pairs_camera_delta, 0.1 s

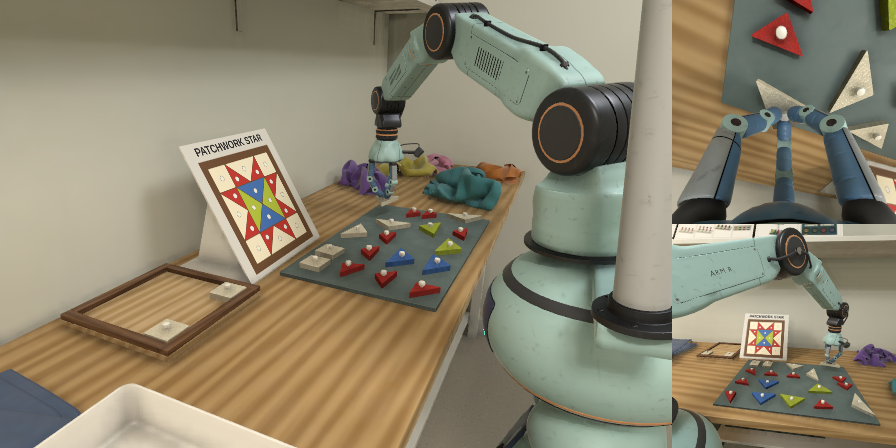R 137 -90 1317, 0 94 33, -56 27 -78, 7, tips 0 -12 147, 11 7 147, -9 5 146. Base. Camera 419, 1 -95 -33

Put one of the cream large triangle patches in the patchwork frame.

position x=-24 y=+11 z=-52 rotation rx=+0.0 ry=+5.7 rz=+2.0 grip=-7 thumb thumb_x=+0 thumb_y=+7 thumb_z=-3 index index_x=-9 index_y=-6 index_z=-5 middle middle_x=+6 middle_y=-4 middle_z=-3
